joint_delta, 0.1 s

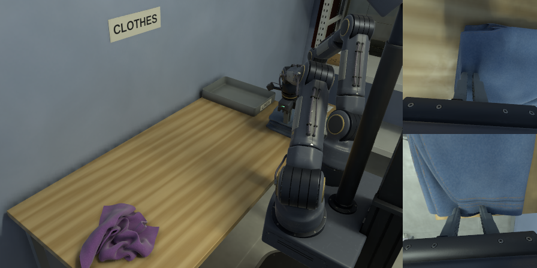R joints 30 18 -23 96 -7 52 -137, 317 -542 80, 0 0 -100, 100 0 0, 35. L joints -72 72 -21 59 18 60 53, 324 -331 76, 0 -17 -99, 0 -99 17, 8. Torso joints 459. Base. Camera -137 951 842, 48 -68 -55, -80 -60 3

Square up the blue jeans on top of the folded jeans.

R504508501501503493497501 L501509502500502492500501 T499
